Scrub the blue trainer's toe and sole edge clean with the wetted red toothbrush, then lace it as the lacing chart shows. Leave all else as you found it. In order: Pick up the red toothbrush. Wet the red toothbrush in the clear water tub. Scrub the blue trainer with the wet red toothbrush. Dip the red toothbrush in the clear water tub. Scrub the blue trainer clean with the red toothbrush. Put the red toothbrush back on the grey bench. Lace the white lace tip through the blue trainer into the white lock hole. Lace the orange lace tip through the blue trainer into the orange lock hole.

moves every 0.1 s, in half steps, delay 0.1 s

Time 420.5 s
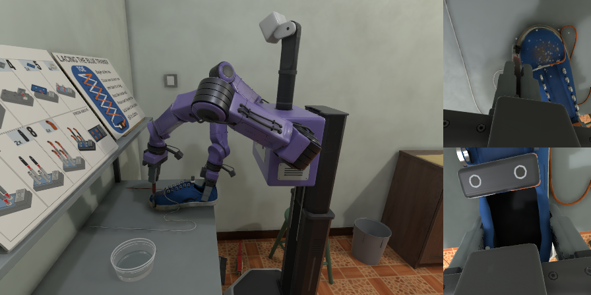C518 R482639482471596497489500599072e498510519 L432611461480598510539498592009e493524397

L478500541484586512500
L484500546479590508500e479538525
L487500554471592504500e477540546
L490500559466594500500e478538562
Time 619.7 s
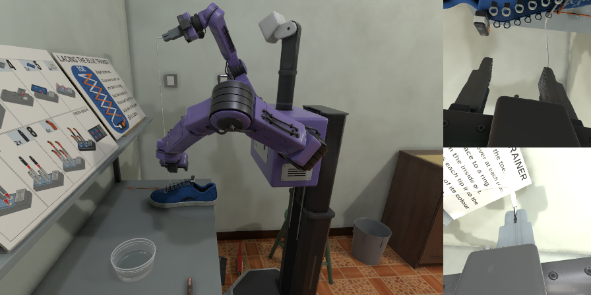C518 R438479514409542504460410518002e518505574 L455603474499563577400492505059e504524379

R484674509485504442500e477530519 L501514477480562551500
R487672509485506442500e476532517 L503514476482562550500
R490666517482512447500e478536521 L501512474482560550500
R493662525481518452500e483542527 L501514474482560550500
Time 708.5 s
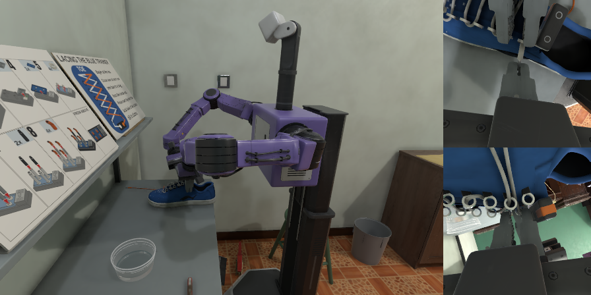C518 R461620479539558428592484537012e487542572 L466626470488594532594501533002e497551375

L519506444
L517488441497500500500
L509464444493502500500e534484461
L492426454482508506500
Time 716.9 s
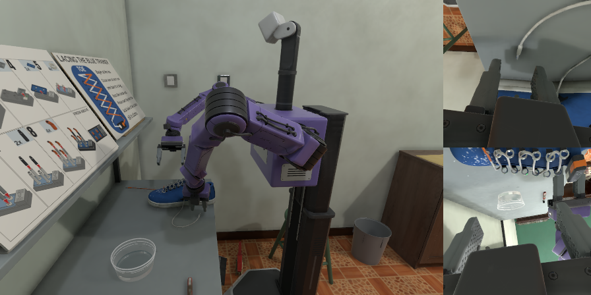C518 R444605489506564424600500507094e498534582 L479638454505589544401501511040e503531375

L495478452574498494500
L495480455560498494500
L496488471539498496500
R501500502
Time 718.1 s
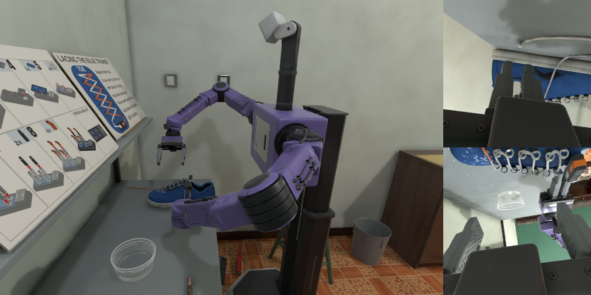C518 R445605489506564424600500507094e498534582 L478638450510551586401500511014e521566350

L504526519507500500500
L503520510
L500516507
L501510504
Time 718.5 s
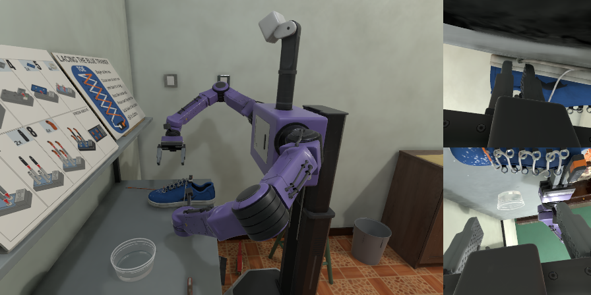C518 R445605489506564424600500507094e498534582 L479643454511546588401500512014e519572352

hold
L500502500500500500486
hold
hold
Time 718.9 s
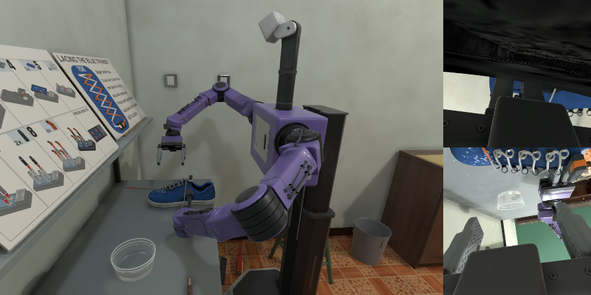C518 R445605489506564424600500507094e498534582 L479644454510545589401500512008e519573352

hold
hold
L501502502491500501500
L501504502482500503500
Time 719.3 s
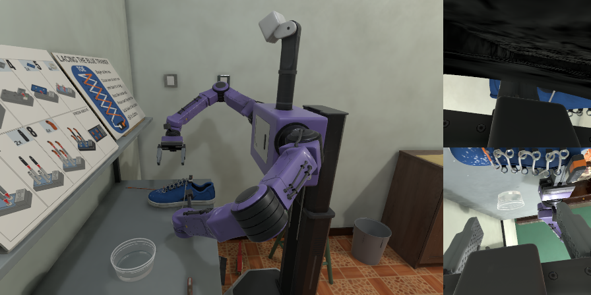C518 R445605489506564424600500507094e498534582 L479644454510545589401500512004e519573352

L501504502482500503500
hold
hold
hold
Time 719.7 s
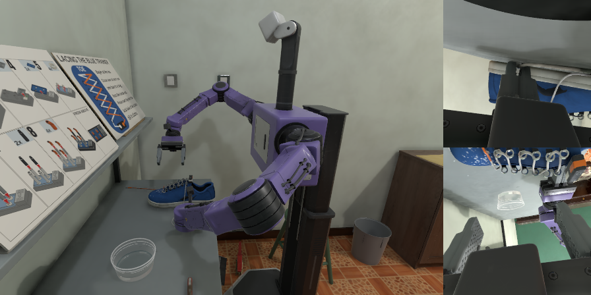C518 R445605489506564424600500507094e498534582 L479644455509552585401500511004e517569353

hold
Le502504499
Le506512498
Le511516495
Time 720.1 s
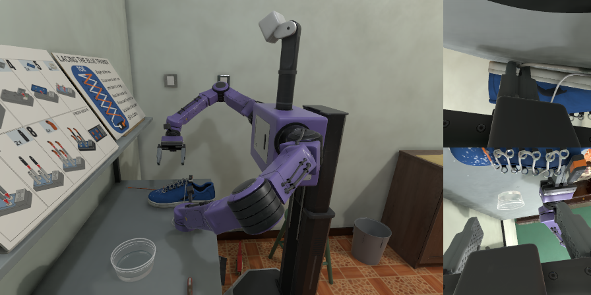C518 R445605489506564424600500507094e498534582 L479644455509552585401499511004e517569353

L501486502497502500500
L501458502496502501500
L497432507484508509500
L494422512470518519500
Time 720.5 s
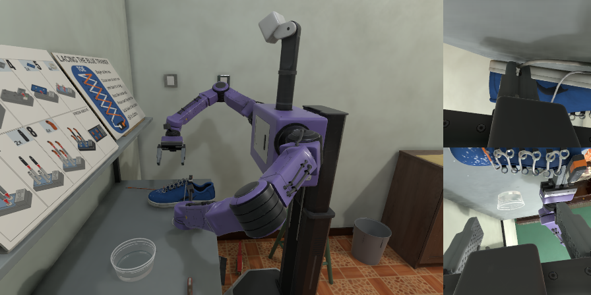C518 R445605489506564424600500507094e498534582 L479642455510553584401500512004e518570352

L491422514455528530500e454384535
L486424515447534536500e450368553
L483424514442536539500e454358570
L483424514439536542500e461354587
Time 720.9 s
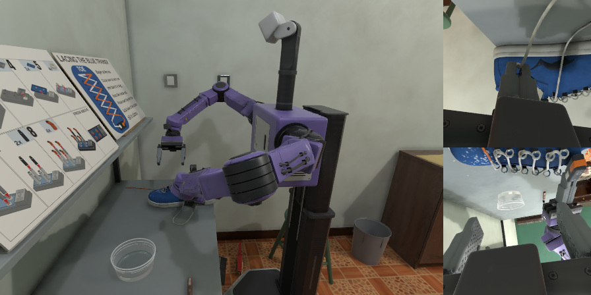C518 R445605489506564424600500507094e498534582 L477629457511571569404490526004e512552356

L483426517439536542500
L482428523439536542500
L481436536439536539500
L482446547440534540500e490394647
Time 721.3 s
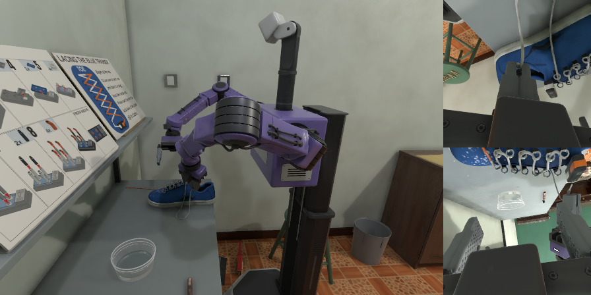C518 R445605489506564424600500507094e498534582 L474616460503592538416481551004e507528372

L483456559440534540500e496412663
L485464568440536540500e505430671
L486470574442536539500e514450674
L489478574445534537500e522468669
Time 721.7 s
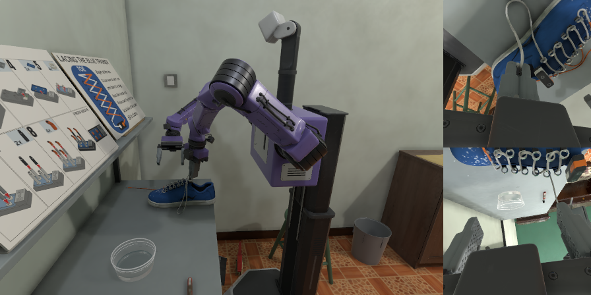C518 R445605489506564424600500507094e498534582 L471608469485599505433486573004e505511398

L492498565455528533500e515494642
L495522551466522524500e506514611
L497530534479514515500e499520574
Le499514540
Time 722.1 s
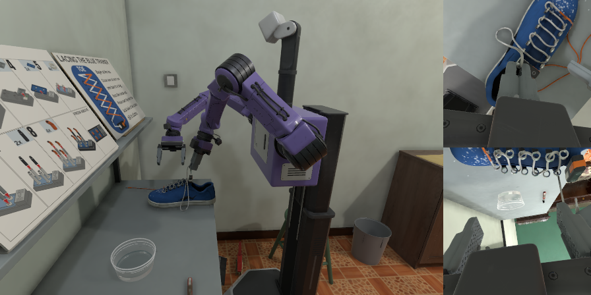C518 R445605489506564424600500507094e498534582 L470607480465592481449498586004e508509424

L501510504
hold
hold
L500500500
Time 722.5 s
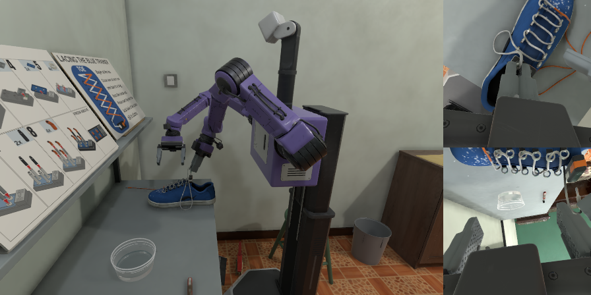C518 R445605489506564424600500507094e498534582 L469609482461590478451501587004e508511429

hold
hold
L497504500
L496508501
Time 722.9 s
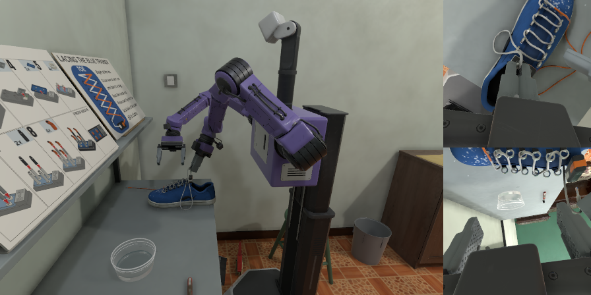C518 R445605489506564424600500507094e498534582 L469609482461590478451500587004e508511429

L496510501
L498510501
L500508500
hold
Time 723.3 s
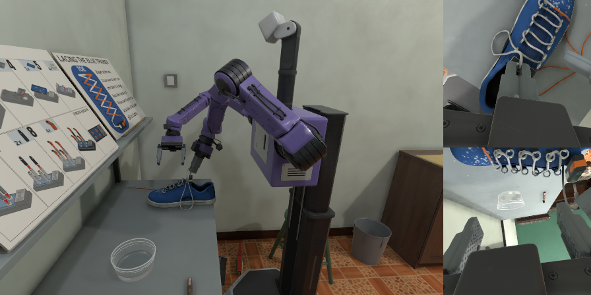C518 R445605489506564424600500507094e498534582 L469611483461590478451500587004e507511429

hold
hold
hold
L500502500
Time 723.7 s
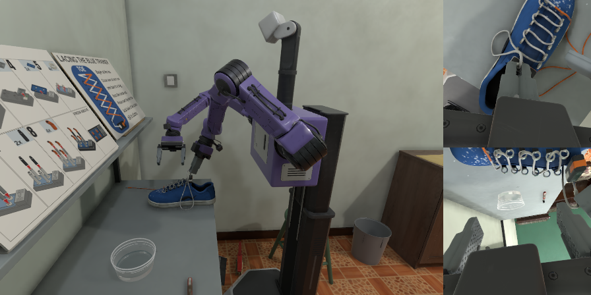C518 R445605489506564424600500507094e498534582 L469612482461590478451500587004e507512430

L500506500
L500508500
L500508500
L500506500
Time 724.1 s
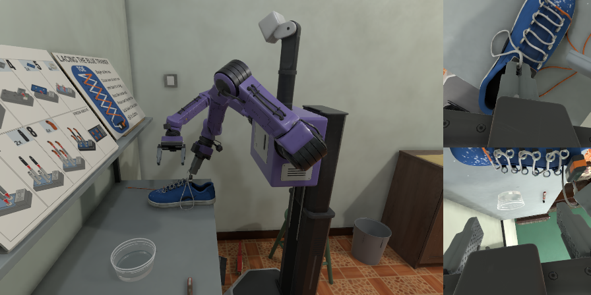C518 R445605489506564424600500507094e498534582 L469612483461590478451500587004e507512430

L500508500
L500506500
hold
hold
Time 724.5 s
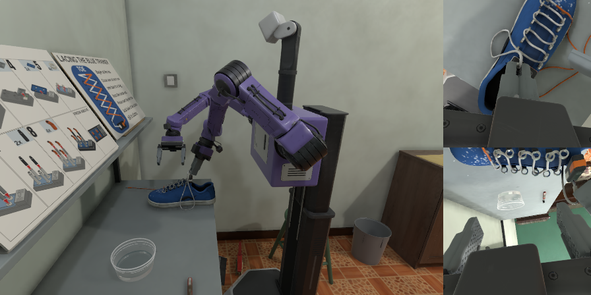C518 R445605489506564424600500507094e498534582 L469613483461589478451500587004e507512431

L500504500
hold
L500506500
hold
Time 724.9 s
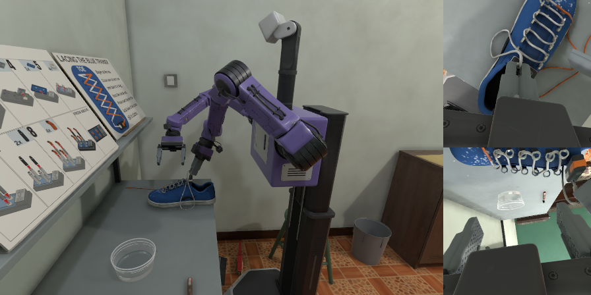C518 R445605489506564424600500507094e498534582 L469613483461589478451500587004e507512431

hold
L500502497
L500502497
L500504497
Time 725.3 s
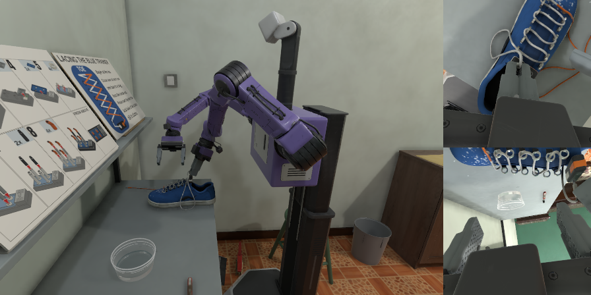C518 R445605489506564424600500507094e498534582 L469614483461590478451500587004e507512431

L500506500
L500508500500500500500
L500510500
L499510498501500502500
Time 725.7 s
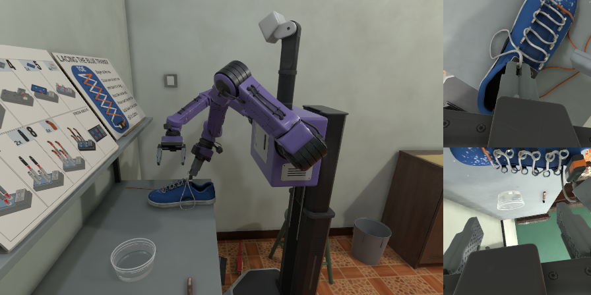C518 R445605489506564424600500507094e498534582 L469614483461589478451500587004e507512431

L499510498e496506501
L499512498500500500500
L499512498e490512500
L499512498498500501500e489512498
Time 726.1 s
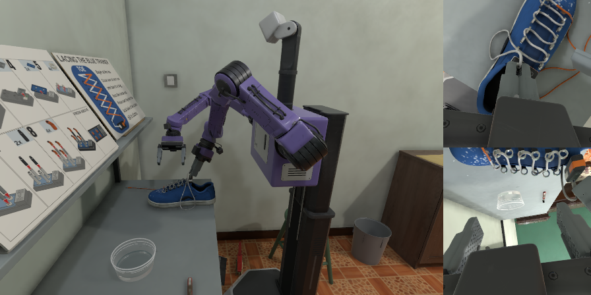C518 R445605489505564424600500507094e498534582 L469615483459589478451499587004e507513431

L499514498
hold
L499510498498500501500
hold
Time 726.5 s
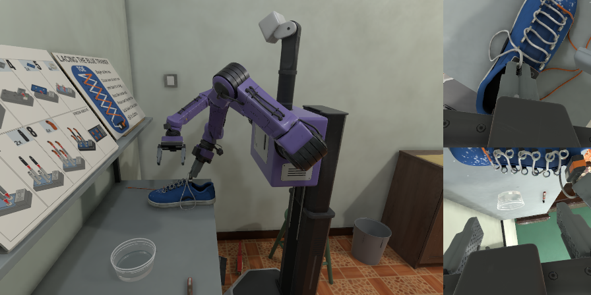C518 R445605489506564424600500507094e498534582 L469616483459588478452500587004e506514431

L499512498e493510500
L499512498500500500500
L499514498
L496514498500500500500
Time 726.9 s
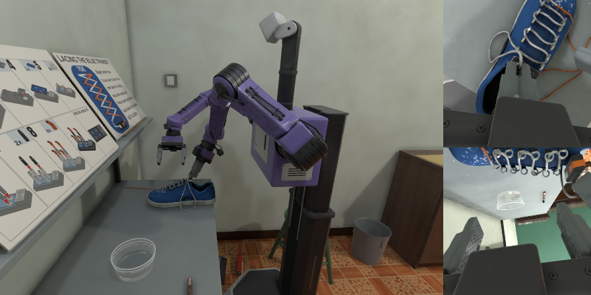C518 R445605489505564424600500507094e498534582 L469616483457587477452499587004e505514432

L498516497e491512501
L498516497498500501500
L498514497e490512500
hold
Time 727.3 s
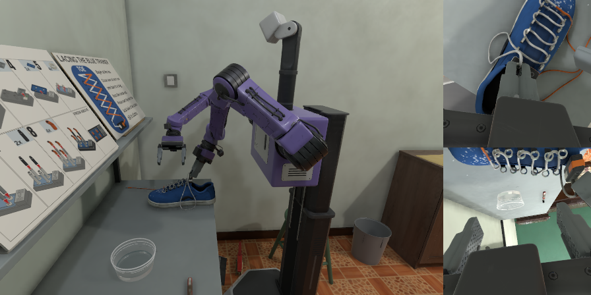C518 R445605489505564424600500507094e498534582 L469616483456586476452499587004e505515432

L498514497499500498500e490512500
L497502500500500500500
hold
hold
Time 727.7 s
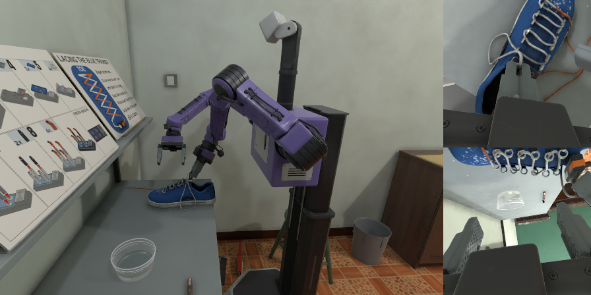C518 R445605489505564424600500507094e498534582 L469616483455586476452499588004e505515432

hold
hold
L500500500503500493500
L500498500505500487500
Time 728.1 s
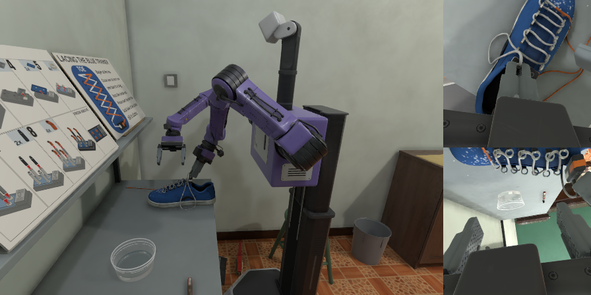C518 R445605489506564424600500507094e498534582 L469616483455586476452499588004e505515432

L501498502506500488500
L501498502504500492500
hold
hold
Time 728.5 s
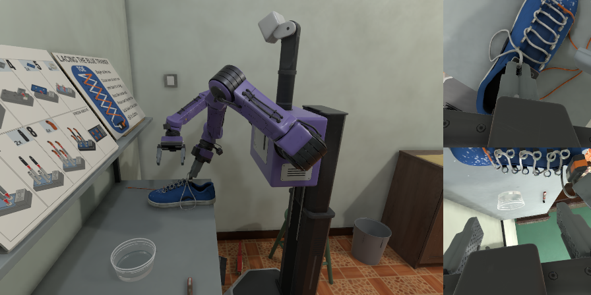C518 R444605489506564424600500507094e498534582 L469616482460589478452500587004e503516429

hold
hold
hold
hold
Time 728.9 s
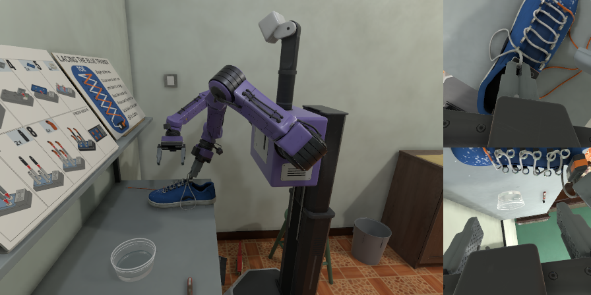C518 R445605489506564424600500507094e498534582 L469616483461589478452500587004e503516429

R477506506498526501460 L502502499
R454510515497554502460 L502502499500500500510
R438512523497574502460 L500504500500500500508
R433514526497582502485
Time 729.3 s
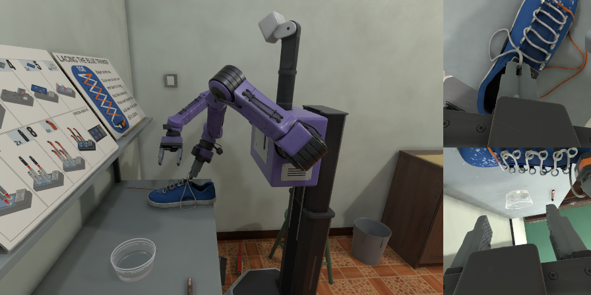C518 R441606490496564423600500495055e499533583 L469616483461589478452500588004e503516429

R431514527498584504500
R431518530498584504500 L502498499
R432522532496584505500 L506490501
R434528535496584505500 L510480503
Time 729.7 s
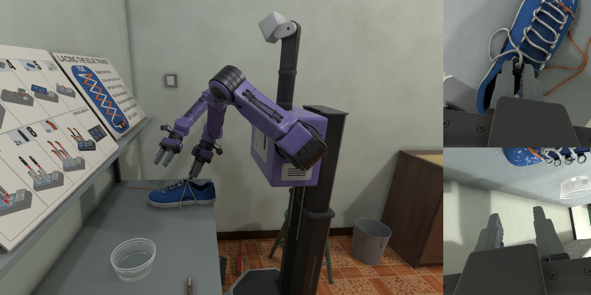C518 R430608494460562433586501450040e501527581 L469616483461589478452500587012e503516429

R435532537498584504500e458466417 L509470506
R436538538498584504500e450472403 L508462504
R439542539498584504500e442486392 L504454502
R439546539498584504500e441502387 L500446497
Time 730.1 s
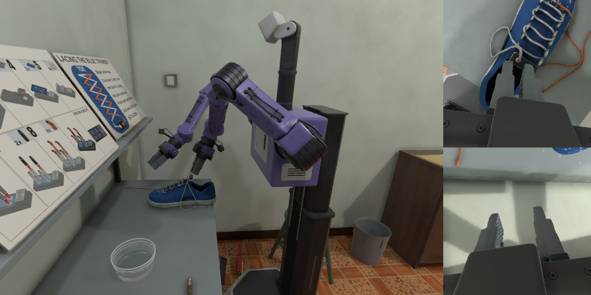C518 R419613500432560458553501415040e495522569 L471612484461589478452500588012e505514428

R441550538498582504500e441516387 L489436488
R438556537498576504500 L478434479500504500540
R424572528500556503500 L467452472502524503540
R414586517500534503500 L462478468502548506529e484504413
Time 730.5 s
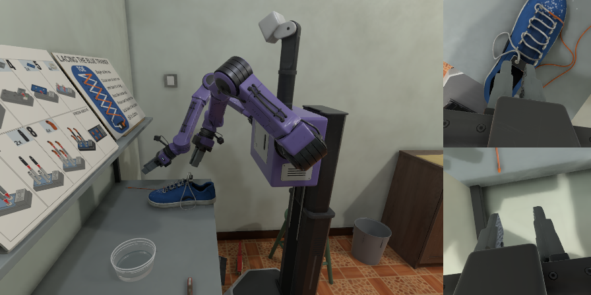C518 R408622507419558493508500400040e485524551 L469601482461589479452500588031e507509423

R433570509 L462498468503566508500e476522394
R464540504 L461506469503572508500e473534384
R490512500 L462506468503574508500e480542379
R502500499500500500500 L467506467504574509500e485552376
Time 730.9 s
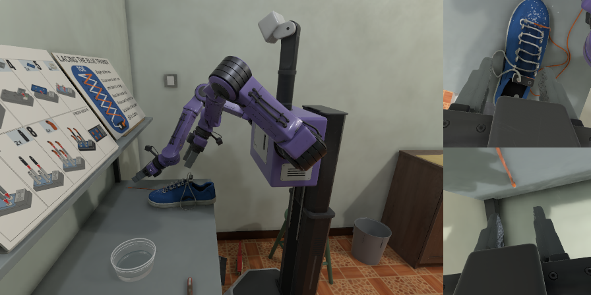C518 R396633509418557505493500400040e478535543 L462599477453588495483497598060e504511407

L468508469504574509500e490562377
R499500498 L467512467504574509500e498570381
L465514468504574509500e506576388
L467518467504574509500e513578395
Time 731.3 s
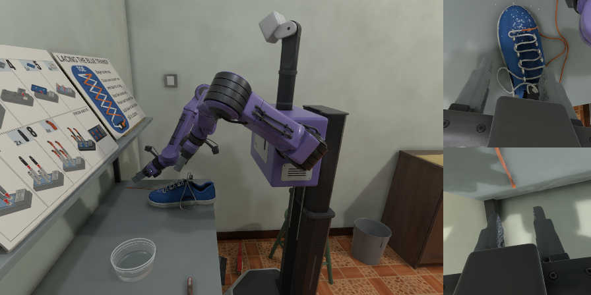C518 R397633509418557505493500400040e478536543 L457600472452586518527495596060e502521386

L469520468504574509500e515582408
L471524467504574509500
L471528467504574509500
L470532465504576509500
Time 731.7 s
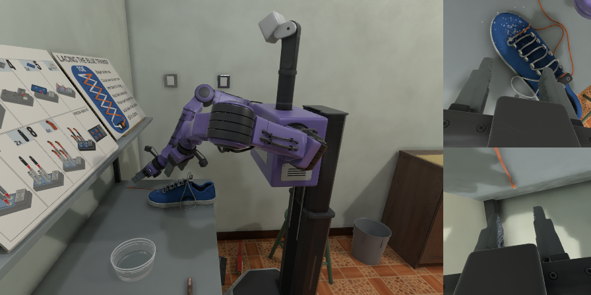C518 R396633509418557505493500400040e478536543 L452604466460583540565495576060e504535370

L470532465504576509500e509584461
L473532465504574509500e505590472
L476542473506568508500e494580492
L481556487505558506500e484572509
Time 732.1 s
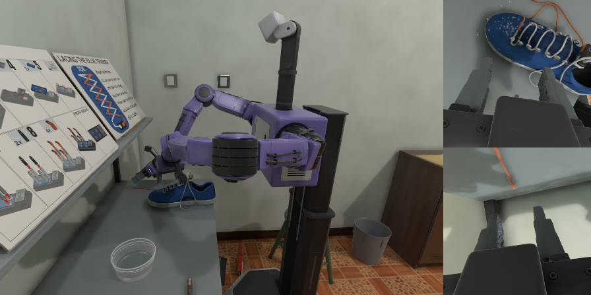C518 R396633509418557505493500400040e478536543 L446609460478580555591497541060e506549362

L484584516503540505500e472564530
L491602539e466564542
L495584538500508503500
L499546523
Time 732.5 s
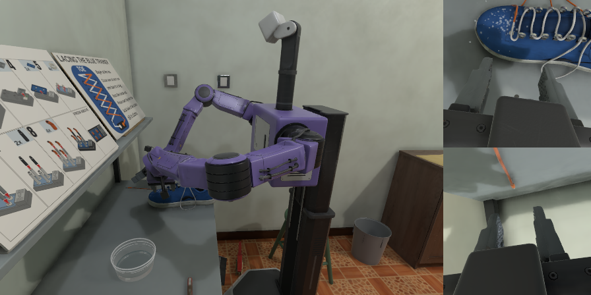C518 R396633509418557505493500400040e478536543 L443622461492579561599499515060e502560366

L500514507
hold
hold
L500500500
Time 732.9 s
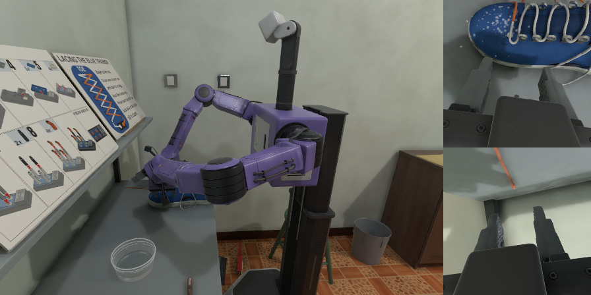C518 R396633509418557505493500400040e478536543 L443627464492579561599500514060e501563368

R490510503501500504474
R472526503500498514500
R461540504502498520500
R459546505501498522500
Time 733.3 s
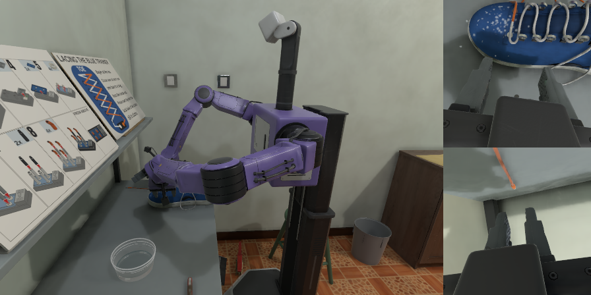C518 R395635509417555505493500400014e477538543 L443627464491579561599500514060e501563368

R466540504500500517500
R480530502
R488520501
R494516499
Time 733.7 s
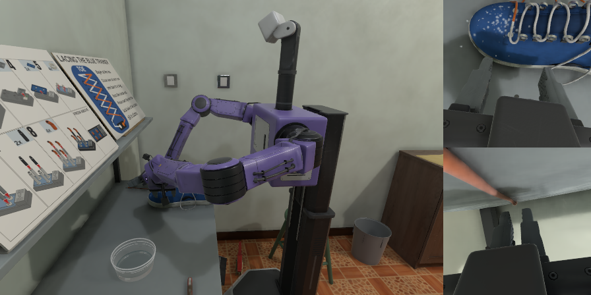C518 R388642510412546505494500400014e474549541 L443628464491579561599500514060e501563368

R497514500
hold
hold
R501500502
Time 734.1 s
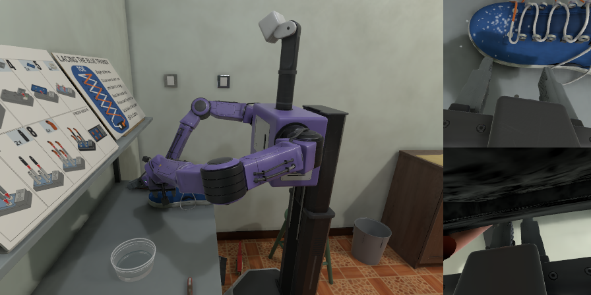C518 R388644510411546505494500400014e474551540 L443627464491579561599500514060e501563368

R501500502501500502486
hold
R500500500
hold
